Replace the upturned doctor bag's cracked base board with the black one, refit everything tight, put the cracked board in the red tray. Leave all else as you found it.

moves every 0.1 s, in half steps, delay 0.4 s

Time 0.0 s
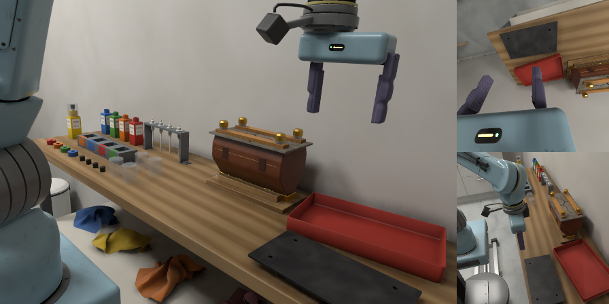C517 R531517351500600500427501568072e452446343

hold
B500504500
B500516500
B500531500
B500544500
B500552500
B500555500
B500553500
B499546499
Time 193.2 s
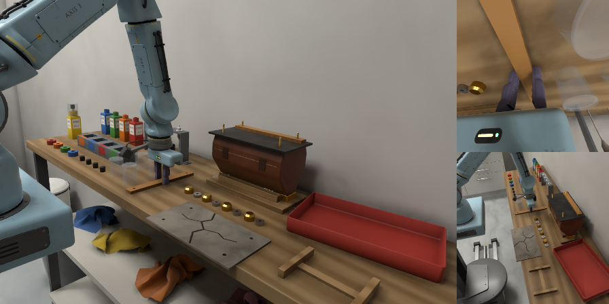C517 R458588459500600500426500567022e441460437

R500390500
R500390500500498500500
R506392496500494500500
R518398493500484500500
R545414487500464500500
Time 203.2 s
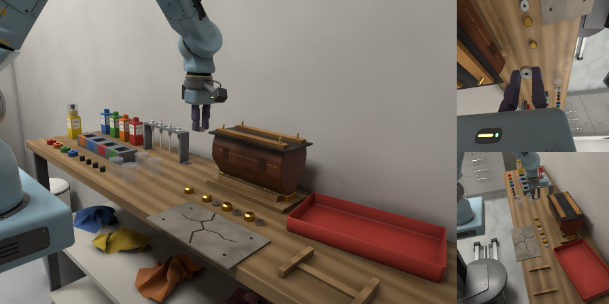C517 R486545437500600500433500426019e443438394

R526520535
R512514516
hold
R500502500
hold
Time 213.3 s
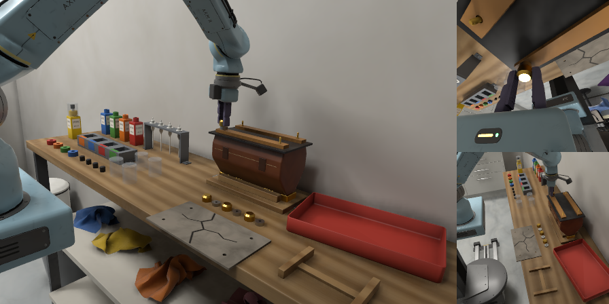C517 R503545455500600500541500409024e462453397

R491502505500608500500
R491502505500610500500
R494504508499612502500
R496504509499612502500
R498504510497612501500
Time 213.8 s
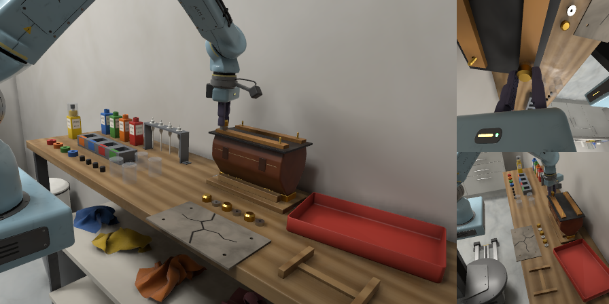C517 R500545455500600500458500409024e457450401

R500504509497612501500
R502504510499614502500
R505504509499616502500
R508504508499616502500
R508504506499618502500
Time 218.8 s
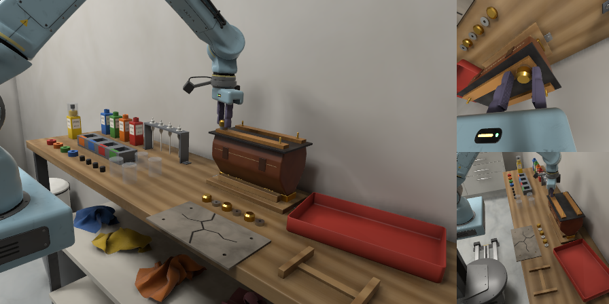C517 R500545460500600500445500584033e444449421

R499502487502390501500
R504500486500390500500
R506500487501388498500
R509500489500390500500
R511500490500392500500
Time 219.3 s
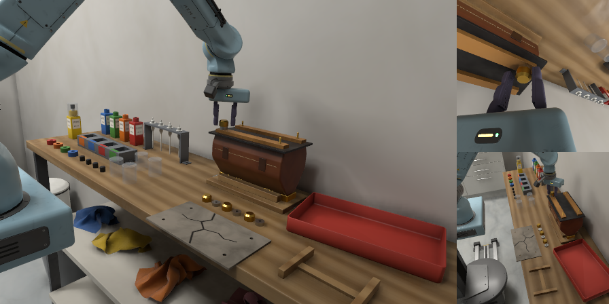C517 R498545457500600500400500491033e449448411

R514500493502394501500
R513500495502394501500
R513500499500392500500
R513500506500394500500
R508500506500418500500
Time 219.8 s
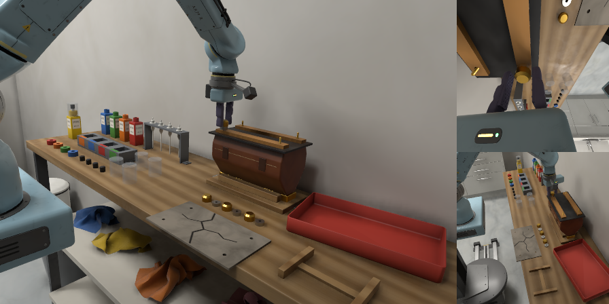C517 R500545454500600500457500410033e455449402

R505500502500460500500
hold
hold
hold
R499500502500506500467
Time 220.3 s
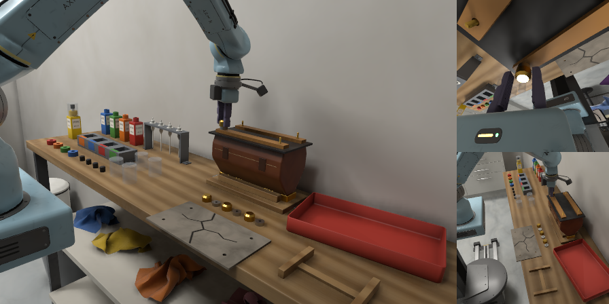C517 R503545454500600500542500409033e462453396

R497500501500518500500
R494500499500552500500
R490500498500586500500
R488500501500602500500
R488500501500606500500
R489500504500610500500
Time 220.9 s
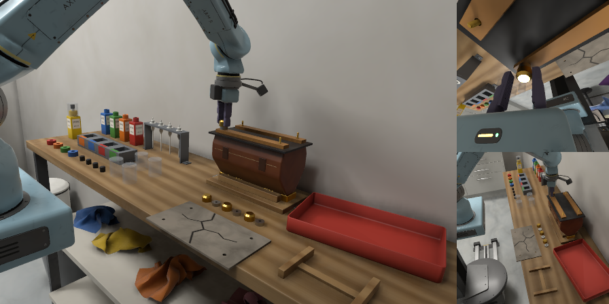C517 R503545455500600500537500407033e462453397

R489500504500610500500
R490500507500612500500
R494500508497612501500
R496500509497612501500
R498500510500610500500
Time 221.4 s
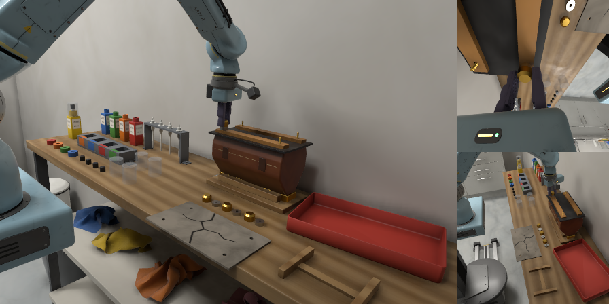C517 R500545455500600500449500414024e456449403

R500500511500612500500
R504500511499616502500
R507500510499616502500
R508502508499616502500
R510502507499618502500
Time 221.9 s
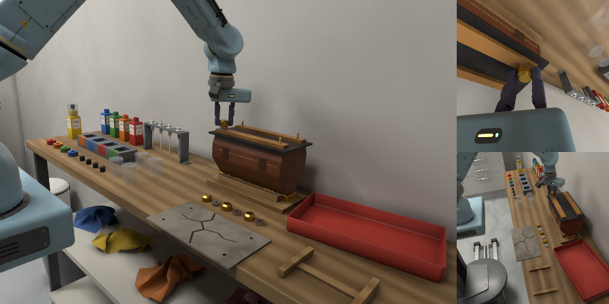C517 R499545458500600500400500502023e449448411

R511502505499618502500
R513502501499618502500
R513502499499616502500
R513502495499616502500
R512502492497616501500
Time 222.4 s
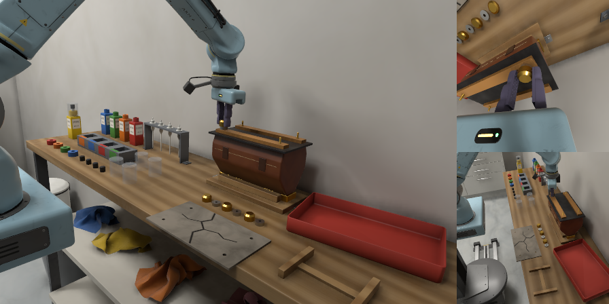C517 R500545460500600500446500584023e444449420

R510502491497616501500
R509502489497616501500
R506502487499618502500
R504502486499618502500
R502504486497618501500
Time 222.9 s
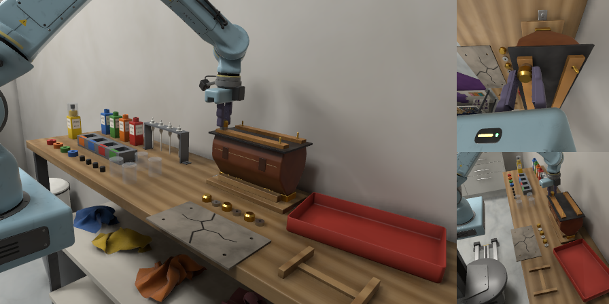C517 R503545460500600500561500579023e439453429

R497504486497618501500
R495504487499618502500
R494504489499618502500
R491504490499618502500
R490504493497618501500
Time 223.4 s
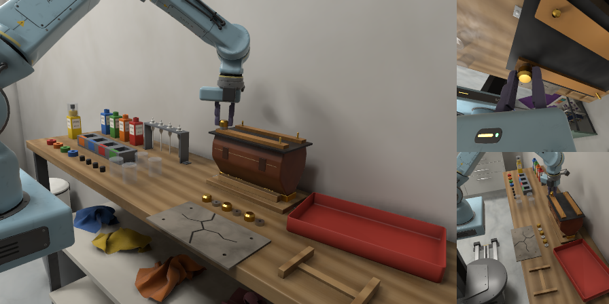C517 R505545457500600500598500481023e434457438

R491504496497600501500
R495504498499552502500
R499504497500516500500
R501504498
hold
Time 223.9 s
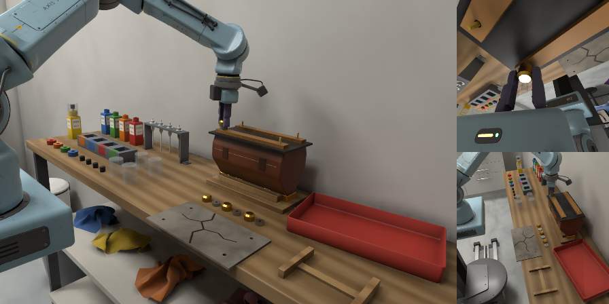C517 R503545455500600501536500407023e426464449

R501504498500496500510
R502504496500492500509
R504504495500474500500
R510502498500430500500
R513500501500396500500
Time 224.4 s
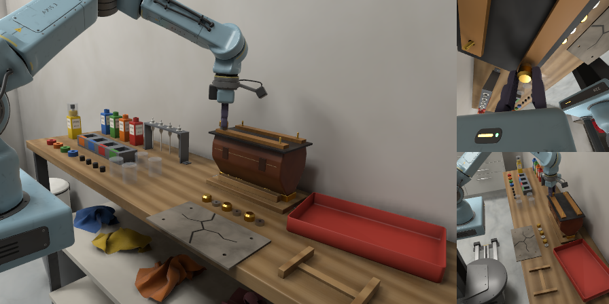C517 R502545455500600500502500400023e424467452

R513498506500384500500
R510498511501382498500
R508498512501382498500
R505498513501384498500
R502500516500382500500
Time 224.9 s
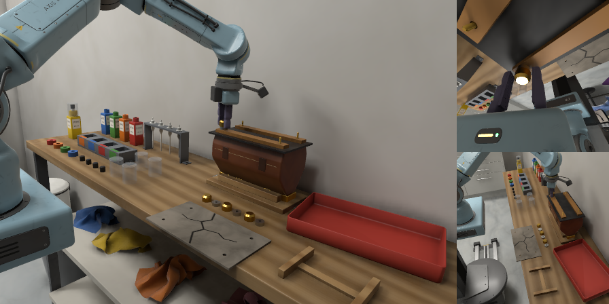C517 R504545454500600500548500412033e429463447

R500500515500384500500
R495500515502384501500
R493500512500384500500
R489500510500382500500
R487498510500382500500
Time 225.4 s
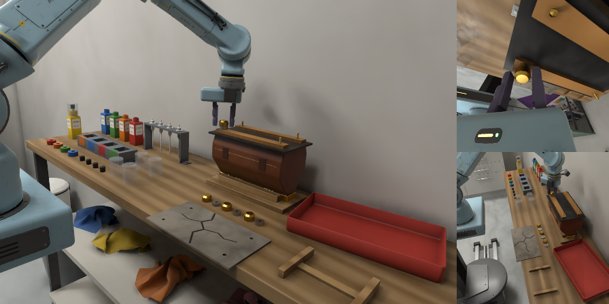C517 R505545457500600500600500504033e436456436

R485500504501382498500
R484500502502384501500
R485500500500384500500
R486500496500382500500
R485500494500384500500
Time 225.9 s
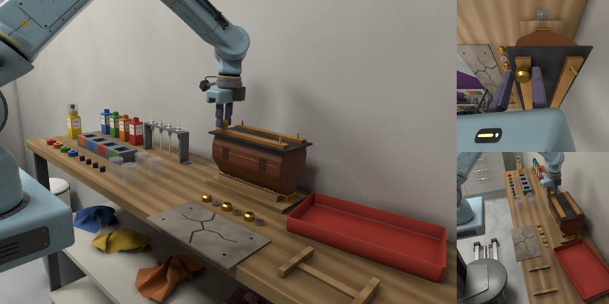C517 R503545461500600500540500591033e441452428

R488500488501384498500
R490498487503384499500
R493498486500382500500
R498500484500388500500
R500502485500390500500
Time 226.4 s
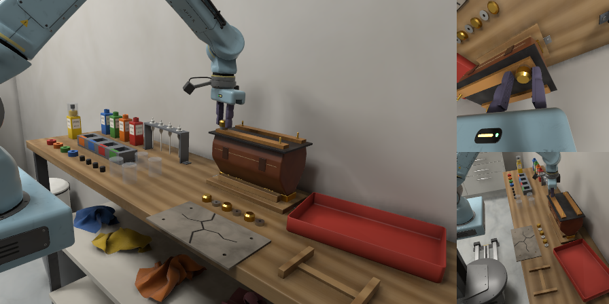C517 R499545460500600500436500577033e445449419

R505500485500388500500
R507500488500390500500
R509500489502392501500
R511500490502392501500
R512500492500394500500
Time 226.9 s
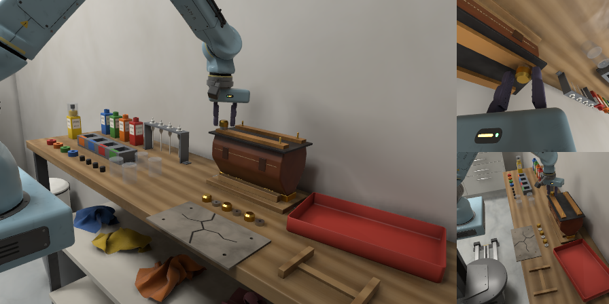C517 R498545456500600500402500480033e450448409

R512500497500396500500
R513500501500394500500
R513500506500394500500
R510500507502416501500
R505500502502462501500
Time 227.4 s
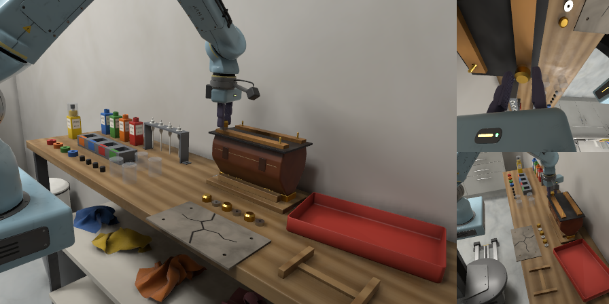C517 R500545454500600500458500409033e457449400

R500500500500492500500
hold
R500500500500500500500
hold
hold
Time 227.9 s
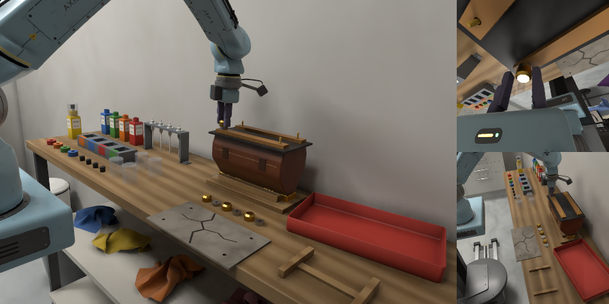C517 R503545454500600500542500409033e463453396

R499500502500506500467
R497500501500516500500
R494500499500552500500
R492500499500588500500
R490500498500604500500
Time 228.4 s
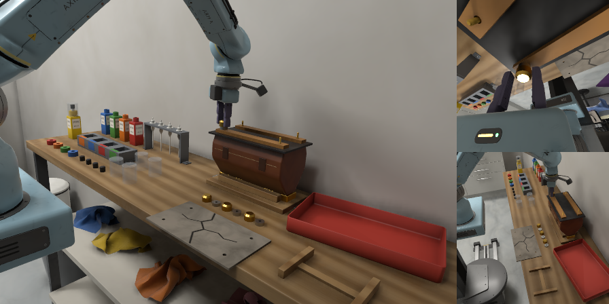C517 R503545454500600500543500410033e463453396

R491500500498606499500
R490500502497608501500
R491502505499610502500
R493502506500610500500
R495502507498612499500
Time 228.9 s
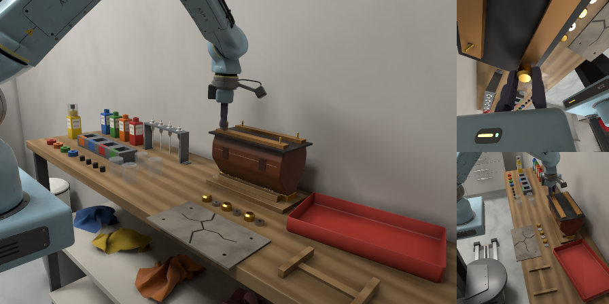C517 R501545455500600501486501401024e459451399

R496502509497614501500
R499502508497612501500
R500502509499612502500
R503502508499616502500
R505502509499618502500
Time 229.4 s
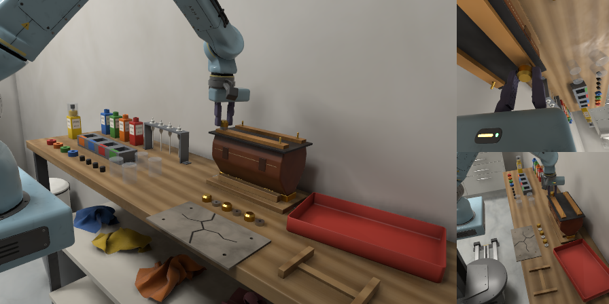C517 R499545457500600501408501461024e452448407

R508502508499618502500
R509502504498618504500
R510502502498618504500
R511502500499618502500
R512502499499618502500
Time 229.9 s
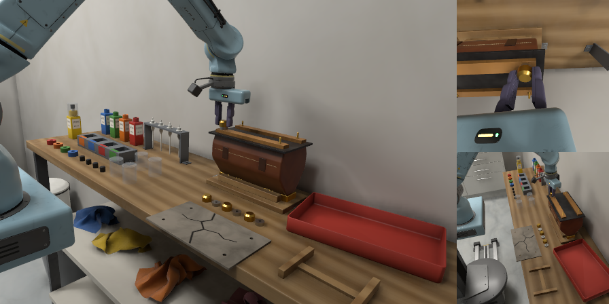C517 R499545460501600501422500562024e446448416

R511502496499618502500
R510504493499616502500
R508504491497616501500
R507504490497616501500
R505504489499616502500
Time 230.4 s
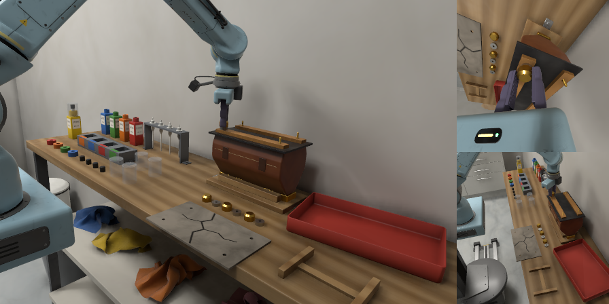C517 R502545460500600500522500598024e442451425

R503504488499618502500
R501504487499618502500
R499504488499616502500
R496504489499616502500
R493504490499618502500
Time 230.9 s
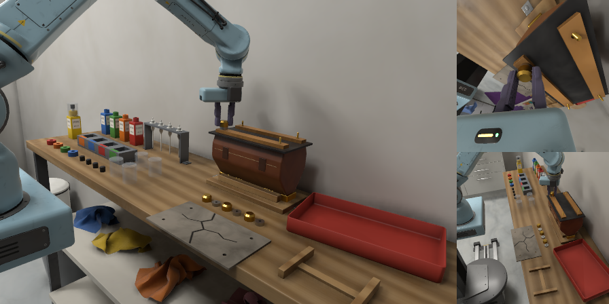C517 R505545458501600500597499525024e436455434

R492504492499618502500
R492504494499618502500
R493504497497598501500
R496504498498554499500
hold
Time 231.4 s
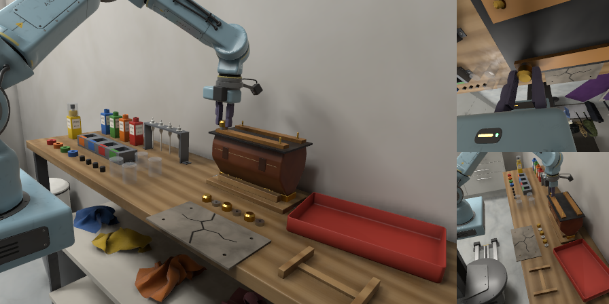C517 R504545455500600500565500424024e430460444

hold
R501504498499490502510
R502504496499472502509
R508502497500436500500
R511500500500400500500
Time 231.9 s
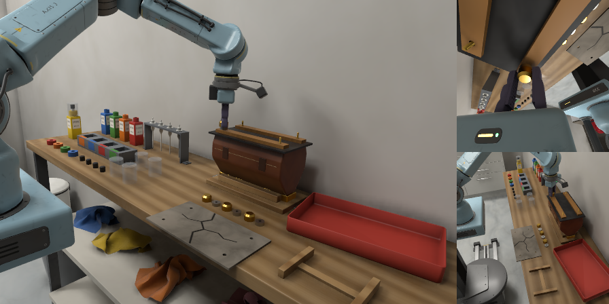C517 R502545454501600500503500400024e425466451

R513500506500386500500
R511500509503384499500
R508498512503384499500
R507498514500384500500
R500500515500384500500
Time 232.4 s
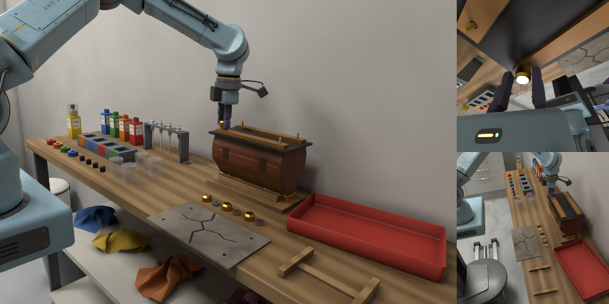C517 R503545454500600500547500412033e428462446

R494500513500390500500
R495498507501434498500
R498500504500478500500
hold
hold
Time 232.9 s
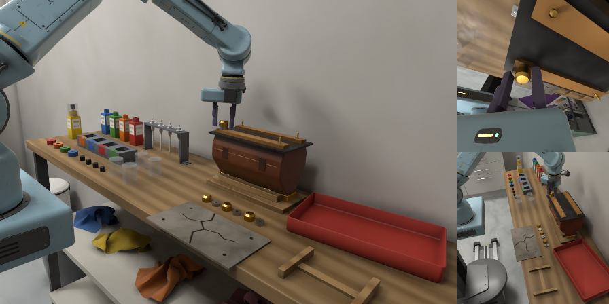C517 R505546457500600500600500503033e436456436

R501500498500512500467
R499500497500528500500
R499502493500564500500
R500502489500598500500
R499502488499614502500
